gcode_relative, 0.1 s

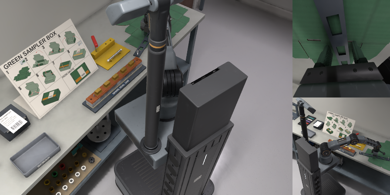R 586 -302 15, 0 0 -100, -85 -52 0, 56. Base. Camera -544 569 1168, 50 -38 -77, -59 -81 2

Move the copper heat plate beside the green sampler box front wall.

G91 G1 X-0.2 Y0.4 Z3.0
